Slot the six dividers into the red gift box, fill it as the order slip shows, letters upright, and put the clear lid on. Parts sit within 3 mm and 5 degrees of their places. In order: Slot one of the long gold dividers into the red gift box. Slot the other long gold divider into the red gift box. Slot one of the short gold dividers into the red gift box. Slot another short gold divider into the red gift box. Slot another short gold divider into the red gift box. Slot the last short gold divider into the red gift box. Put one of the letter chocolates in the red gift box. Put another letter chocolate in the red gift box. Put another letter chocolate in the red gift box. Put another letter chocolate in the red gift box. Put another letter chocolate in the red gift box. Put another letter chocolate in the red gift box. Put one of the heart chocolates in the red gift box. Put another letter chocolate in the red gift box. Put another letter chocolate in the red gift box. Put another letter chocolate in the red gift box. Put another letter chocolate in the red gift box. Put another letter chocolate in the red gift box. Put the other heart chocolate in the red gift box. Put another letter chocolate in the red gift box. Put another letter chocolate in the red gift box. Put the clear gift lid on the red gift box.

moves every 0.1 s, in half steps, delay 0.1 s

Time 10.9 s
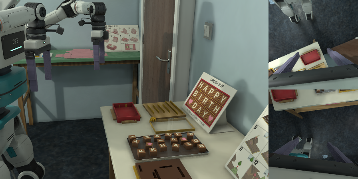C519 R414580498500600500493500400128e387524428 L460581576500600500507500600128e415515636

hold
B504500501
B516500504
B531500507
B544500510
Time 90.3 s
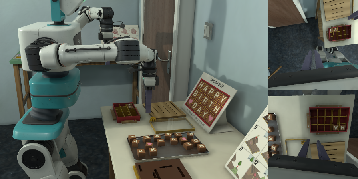C519 R524628544500600501501499600033e495543475 L466587615500600500520500402013e429527680

R584502407500520500500
R582502408500518498500
R582500408498518498500
R582500408498520500500
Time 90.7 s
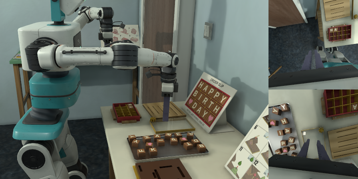C519 R540628525500600501514499599033e494545468 L466587615500600500520500402013e429527680

R581500412500520498500
R571500419500516498500
R551502444500510498500
R528504472500506498500
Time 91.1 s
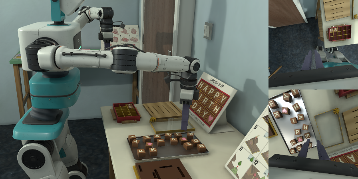C519 R557628505499600501528500596033e494548468 L466587615500600500520500402013e429527680

R512506488
R504506497
R500506502
R500506502
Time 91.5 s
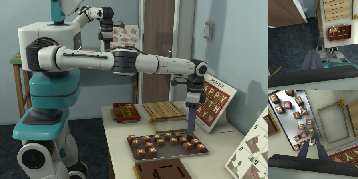C519 R561629501500600501531499595033e494550469 L466587615500600500520500402013e429527680

hold
hold
hold
R500502502
R500506502
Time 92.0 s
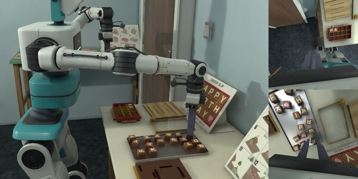C519 R561630501500600500530500595033e494550469 L466587615500600500520500402013e429527680

R500512502
R500516500
R500516500
R500510500
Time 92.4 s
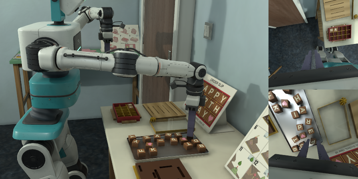C519 R561633502500600500530500595033e494552470 L466587615500600500520500402013e429527680

hold
hold
R500500500500502500497
hold
hold
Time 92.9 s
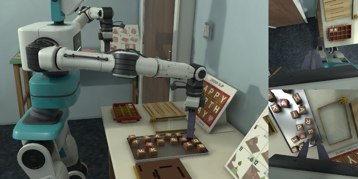C519 R561634502500600500531500595033e494552470 L466587615500600500520500402013e429527680

R500500500500500500497
hold
R500500500500500500497
hold
R500500500500500500497
R500500500500500500497
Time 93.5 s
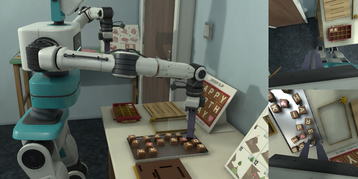C519 R561634502500600500531500595026e494552470 L466587615500600500520500402013e429527680

hold
R500500500500500500497
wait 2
R500490500
R500480500
R500464500
R495458505500498500500
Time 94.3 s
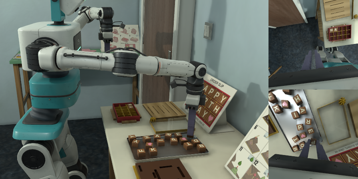C519 R561631502500600500531500595026e494551470 L466587615500600500520500402013e429527680

R480468519500494500500
R463486538498490500500
R444496558498486500500e494478487
R426500575500482502500e495478491
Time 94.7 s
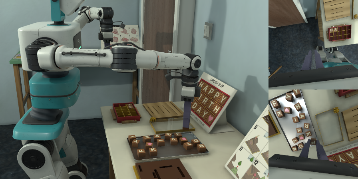C519 R555625508501600500526500597026e493546467 L466587615500600500520500402013e429527680

R419500582502482502500
R417500584500480502500
R417498584500480500500
R415500585500480500500
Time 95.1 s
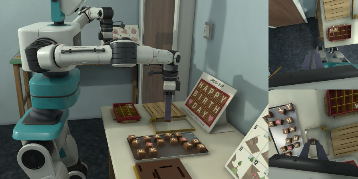C519 R537625526500600500511500599026e493542467 L466587615500600500520500402013e429527680

R417500584500480502500
R417500586502480502500
R417500584502480502500
R419500582500480502500
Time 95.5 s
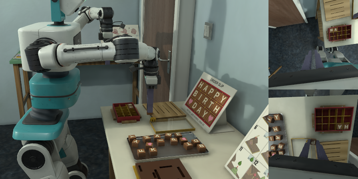C519 R516625548500600500494500600026e495541477 L466587615500600500520500402013e429527680

R422500580500482502500
R429500572500484500500
R450502549500488500500
R475504526502494502500
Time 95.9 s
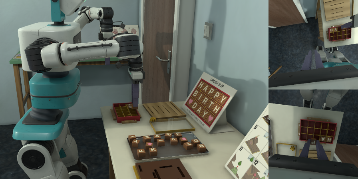C519 R501625563501600499481501598026e495540490 L466587615500600500520500402013e429527680

R491506509502498502500
R498506502
R500506500
R500506500
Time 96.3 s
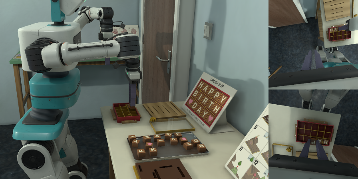C519 R500626564500600500480500598026e496541491 L466587615500600500520500402013e429527680

hold
hold
hold
R502504500
R502510500
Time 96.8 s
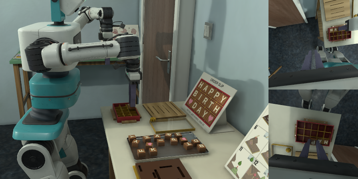C519 R500627564500600500481500598026e496542491 L466587615500600500520500402013e429527680

R500520500500498500500
R500526500
R500520500e501506504
R500512500500500500507e500500502
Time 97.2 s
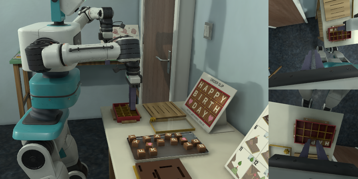C519 R501631564500600500480500598026e496544491 L466587615500600500520500402013e429527680

R500506500e500500500
Re500500500
hold
hold
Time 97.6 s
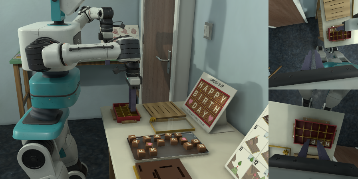C519 R501632564500600500480500598033e496544492 L466587615500600500520500402013e429526680

hold
R500494500
R500488500
R500482498
R501478492500498500500
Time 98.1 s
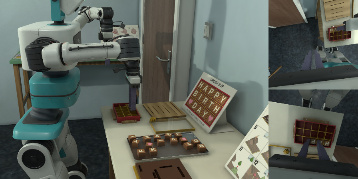C519 R500631564500600500480500598033e496543492 L466587615500600500520500402013e429526680

R504484469500488500500
R504494441500476500500
R505498408500466500500
R508500386500458500500
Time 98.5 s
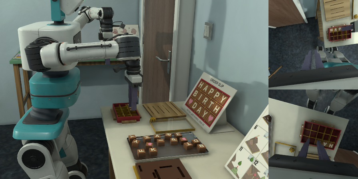C519 R501628554500600500467500594033e496541484 L466587615500600500520500402013e429526681

R507500378500454500500
R507500378498454500500
R507500378498454500500
R507502378498452500500e445494395
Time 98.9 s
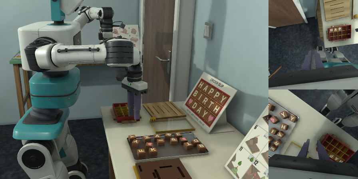C519 R503628527501600501437500577033e490540459 L466587615500600500520500402013e429527681

R507502378498452500500
R507498380498454500500
R508500384498456502500
R507502394498460502500
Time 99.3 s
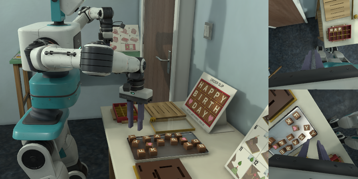C519 R504628497500600501412500547033e471541432 L466587615500600500520500402013e429527680

R504502427498472500500
R502504459498484498500
R502506484498492500500
R501508496
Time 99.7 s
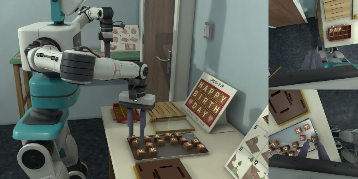C519 R505629486500600501406500533033e464543425 L466587615500600500520500402013e429527680

R500506500
R500504502
hold
R500502500
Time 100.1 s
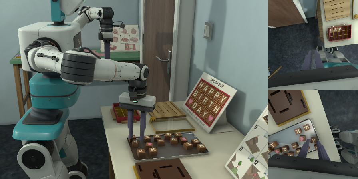C519 R505630486500600500406500533033e465543426 L466587615500600500520500402013e429527680

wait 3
R500502498
R498506498500498500500
R498512498
R500518500e505498503
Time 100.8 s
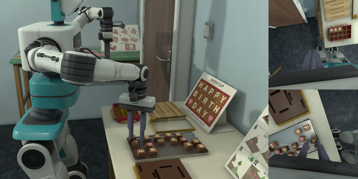C519 R505631486500600500405500532033e464544425 L466587615500600500520500402013e429527680

R500516500
R500508500
hold
hold
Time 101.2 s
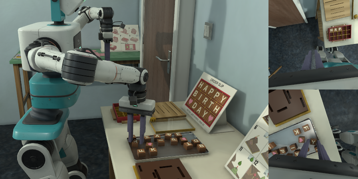C519 R505634486500600500405500532033e465544426 L466587615500600500520500402013e429527680

R500500500500500500497
hold
hold
R500500500500500500497
hold
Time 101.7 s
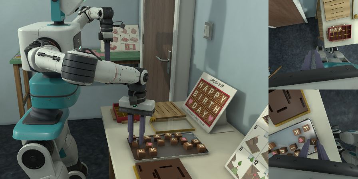C519 R505634486500600500405500532027e465544426 L466587615500600500520500402013e429527680

R500500502500500500497
hold
R500500500500500500497
R500500500500500500497
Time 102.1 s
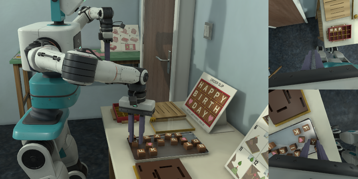C519 R505634486500600500405500532026e465544426 L466587615500600500520500402013e429527680

hold
R500500500500500500497
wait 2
R500490500
R500480500
R500466500
R500458502500496500500
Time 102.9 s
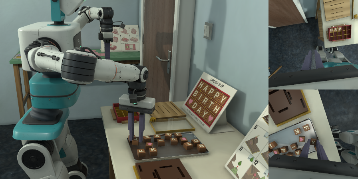C519 R505629486500600500405500532026e464542425 L466587615500600500520500402013e429527680

R500468516500482500500
R501484534500466500500
R498496559500444500500
R498500575500428500500e554490551
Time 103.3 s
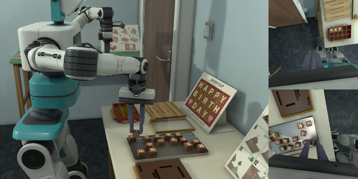C519 R505625493500600500400500506026e469541429 L466587615500600500520500402013e429527680

R499500583500420500500e557488559
R500500585500418500500e553490559
R498500585500416500500
R498500585502416500500
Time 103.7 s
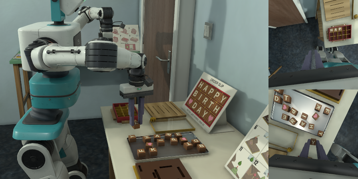C519 R504625512500600499416500446026e481539444 L466587615500600500520500402013e429527680

R498500585502418500500
R498500585500418500500
R498500585500416500500
R500500585502418500500e529502575
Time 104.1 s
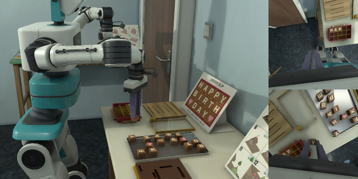C519 R504625531500600499466499406026e490540460 L466587615500600500520500402013e429527680

R499500579502422500500
R498500569502430500500
R498502547500452500500
R499504524500476500500
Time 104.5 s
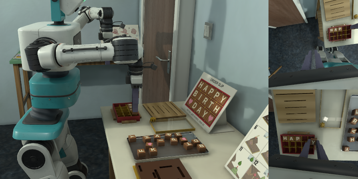C519 R504625546500600499515499401026e494541474 L466587615500600500520500402013e429527680

R501506510502490500500
R500506502
R500506500
R500506500
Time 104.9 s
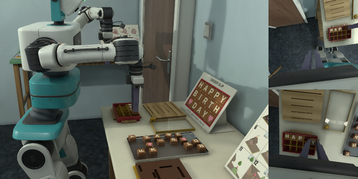C519 R504626547500600500520500402026e495542475 L466587615500600500520500402013e429527680

hold
hold
hold
R502502500
R504508499
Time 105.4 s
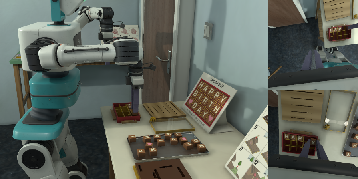C519 R504627547500600500520500402026e495542475 L466587615500600500520500402013e429527680

R502516500
R500522500
R500518500
R500510500500500500507
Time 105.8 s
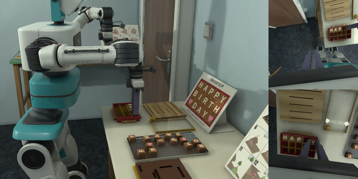C519 R504631547500600500520500402026e495545475 L466587615500600500520500402013e429527680

R500504500
hold
hold
hold
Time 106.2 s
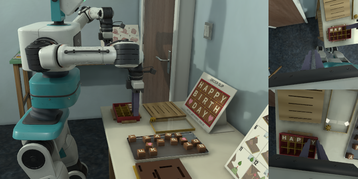C519 R504632547500600500520500402033e495545475 L466587615500600500520500402013e429527680

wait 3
R500496500
R500490500
R502484500
R505484493500504500500
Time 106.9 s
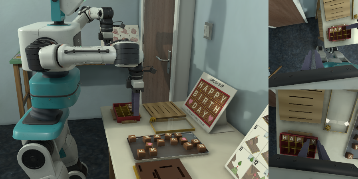C519 R504630547500600500520500402033e495544475 L466587615500600500520500402013e429527680

R523490475500518500500
R542496454500532500500
R563498431500546500500
R579500416500556500500
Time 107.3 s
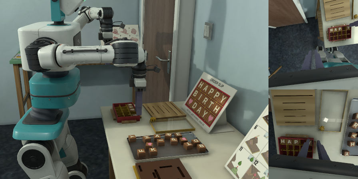C519 R511628540500600500502500400033e493543467 L466587615500600500520500402013e429527680

R584500409500560500500e483494450
R584500407498560500500e484498458
R584498409498560500500e487504467
R582502410500562500500e490508475
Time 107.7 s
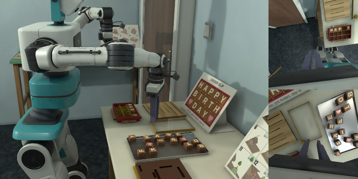C519 R527628522500600500462500407033e490543459 L466587615500600500520500402013e429527680

R584502409500562498500e494504485
R584500409498560498500e497508494
R584498409498560498500e503510506
R583502412500560498500
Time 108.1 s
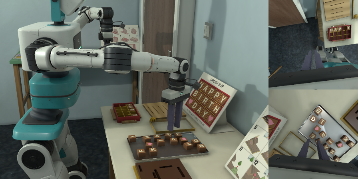C519 R546628502499600500424500435033e489545455 L466587615500600500520500402013e429527680

R577502418500556498500
R572500425498550500500
R553502446498536498500
R530504470498520498500
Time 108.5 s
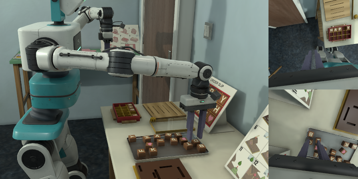C519 R563628482499600501403499474033e492549463 L466587615500600500520500402013e429527680

R514504488500508498500
R506508497500502498500
R502508500
R500506502
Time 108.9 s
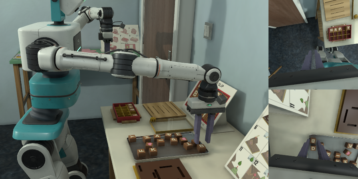C519 R567629478500600500401500484033e494552467 L466587615500600500520500402013e429527680

R500504502
hold
hold
hold
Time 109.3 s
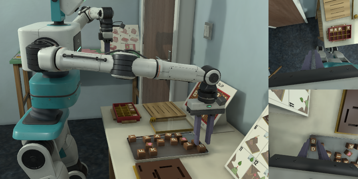C519 R567630478500600500401500483033e494552467 L466587615500600500520500402013e429527680

hold
R500502500
R502506502500498500500
R502512502
R500516502
R500514500
